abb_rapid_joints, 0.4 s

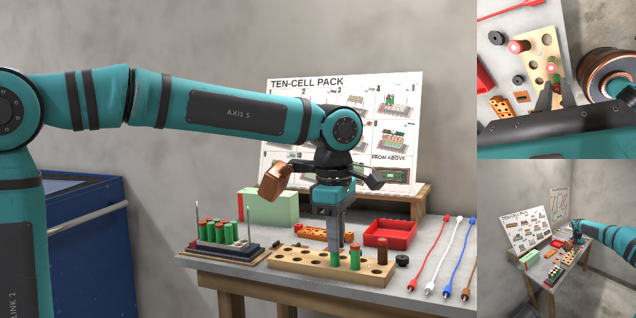R joints 4 -2 106 0 77 -132, 627 -43 67, 0 0 -100, -80 -61 0, 17. Base. Camera 140 -806 412, 36 91 -19, 92 -38 -7
MoveAbsJ [4.4,-2.2,105.6,0.2,76.7,-131.8], vmax, fine, tool0;
g_MoveTo 17.3;
Set_base [0.0,0.0,0.0];

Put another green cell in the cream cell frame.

MoveAbsJ [4.4,-2.4,104.3,0.2,78.3,-131.7], vmax, fine, tool0;
g_MoveTo 10.2;
Set_base [0.2,-0.1,0.0];
